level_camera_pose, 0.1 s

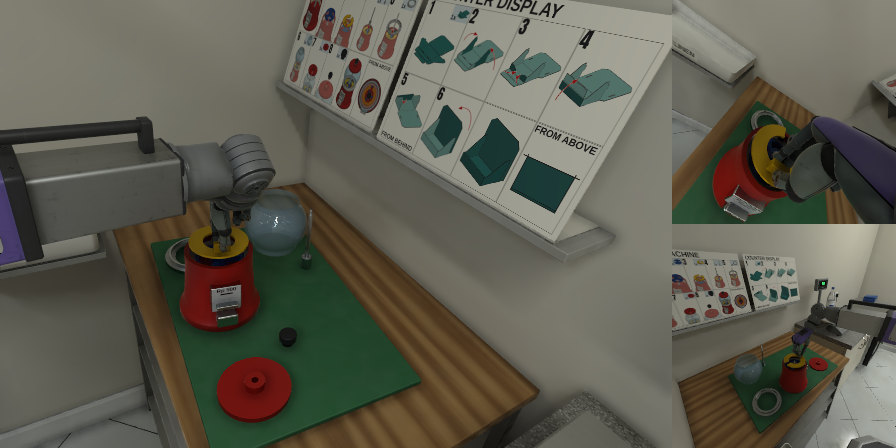R -154 451 656, -3 100 -1, -35 0 94, 7, tips 13 38 122, 23 59 122, 5 60 122, -8 29 65, -17 31 57. Base. Camera 646, 6 51 86, 99 -12 0
R461613414497600499465500594007t500500500i500500500m500500500r500500500l500500500 B500500500

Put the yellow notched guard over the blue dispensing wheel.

R461614414497600501465498594000t501518493i499490497m500488494r500500498l501500501
